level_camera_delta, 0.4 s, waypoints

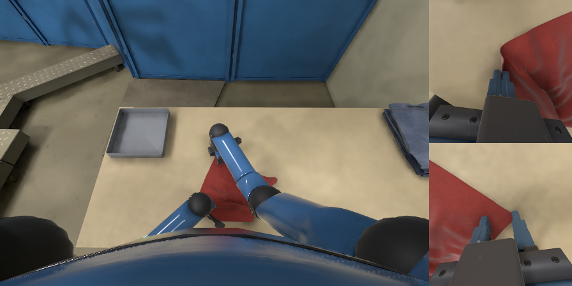R 18 867 415, 0 100 0, -40 0 92, 38. L -46 851 160, 0 100 9, 79 -6 62, 3. Base. Head 0 60. Camera 1685, 0 87 50, 100 0 0

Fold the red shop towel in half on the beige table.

R500506500 L500500500500500500502 B500500500 E499500
